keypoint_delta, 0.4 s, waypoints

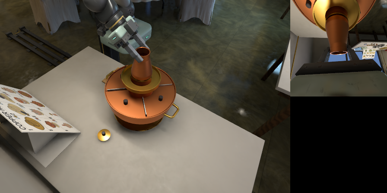R 13 391 495, 67 69 -26, 35 0 93, 55. Base. Camera 1456, 5 79 61, 100 -6 0

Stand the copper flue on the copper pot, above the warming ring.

R500507500504499510496499490 B500500500
